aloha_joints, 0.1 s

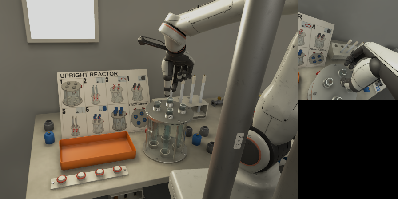R joints -31 -15 129 -56 60 63, 482 134 269, 1 1 -100, 90 -44 1, 43, tips 21 34 177, 34 99 179, 9 99 178, -14 57 93, -30 55 84. Torso joints 494. Base. Camera -405 374 642, 89 -16 -42, -15 -99 7
[-0.535, -0.266, 2.244, -0.982, 1.047, 1.092, 0.32, 0.021, 0.034, 0.177, 0.034, 0.099, 0.179, 0.009, 0.099, 0.178, -0.014, 0.057, 0.093, -0.030, 0.055, 0.084, 0.494, 0.000, 0.000, 0.000]

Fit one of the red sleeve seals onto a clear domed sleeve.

[-0.701, -0.193, 2.149, -1.090, 1.369, 1.287, 0.32, 0.021, 0.034, 0.177, 0.034, 0.099, 0.179, 0.009, 0.099, 0.178, -0.014, 0.057, 0.093, -0.030, 0.056, 0.083, 0.494, 0.000, 0.000, 0.000]
